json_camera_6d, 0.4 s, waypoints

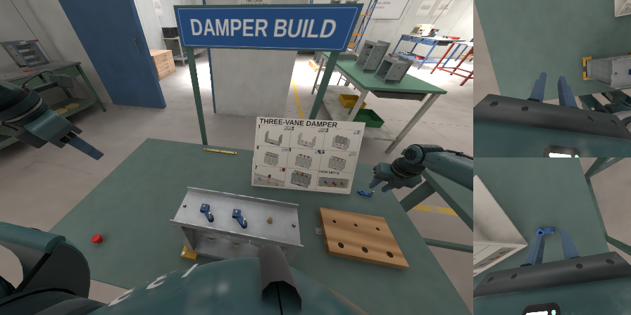R 563 117 626, 9 60 79, 91 28 -31, 32. L -354 -14 386, 15 53 83, 86 34 -37, 24. Base. Head 11 42. Camera 573, 0 -74 -67
{"right": {"position": [0.563, 0.117, 0.626], "rotation": [0.409, -0.749, 0.521, 0.908, 0.279, -0.312], "gripper": 0.032}, "left": {"position": [-0.354, -0.014, 0.386], "rotation": [0.480, -0.775, 0.412, 0.864, 0.338, -0.373], "gripper": 0.024}, "base": [0.000, 0.000, 0.000], "head": [0.188, 0.733]}

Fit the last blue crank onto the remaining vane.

{"right": {"position": [0.564, 0.145, 0.652], "rotation": [0.410, -0.753, 0.514, 0.908, 0.283, -0.309], "gripper": 0.032}, "left": {"position": [-0.354, -0.014, 0.386], "rotation": [0.481, -0.773, 0.415, 0.865, 0.339, -0.371], "gripper": 0.024}, "base": [0.000, 0.000, 0.000], "head": [0.188, 0.732]}
